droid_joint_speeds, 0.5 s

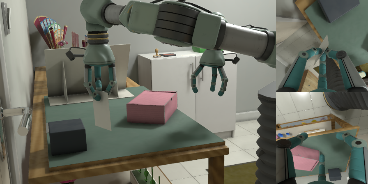R joints 88 19 -74 109 -132 123 123, 444 -18 142, 5 10 -99, -22 97 9, 87, tips 0 -52 147, 45 25 146, -45 26 147. L joints 114 47 -110 63 -116 118 -66, 571 435 205, 0 4 -100, 77 -64 -2, 0, tips 0 9 147, 7 -4 146, -5 -1 143. Torso joints 241. Base. Camera -111 1148 439, 59 -77 -23, -80 -60 -4

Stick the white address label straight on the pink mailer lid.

[0.00, 0.00, 0.00, 0.00, 0.00, 0.00, 0.00, 0.38, 0.000, 0.000, 0.000, 0.000, 0.000, 0.000, 0.000, 0.000, 0.000, 0.00, 0.00, 0.00, 0.00, 0.00, 0.00, 0.00, 1.00, 0.000, 0.000, 0.000, 0.000, 0.000, 0.000, 0.000, 0.000, 0.000, 0.000, 0.001, -0.005, 0.007]
